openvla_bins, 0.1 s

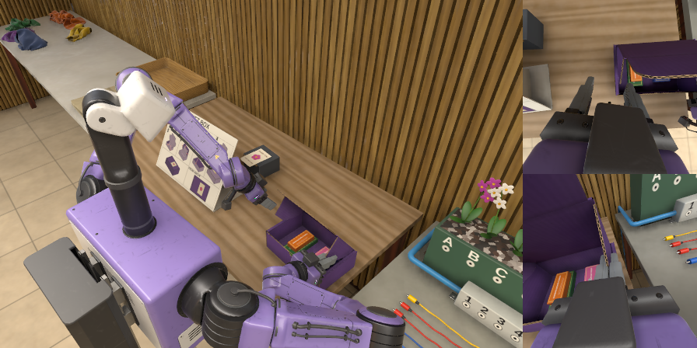R 207 253 1148, 79 -17 59, 57 54 -62, 6. L 17 78 1230, 48 40 78, 45 65 -61, 57. Base. Camera 1043, -3 -78 -63

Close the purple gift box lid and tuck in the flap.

128 128 128 128 128 128 0 129 119 126 127 132 152 231 128 128 128
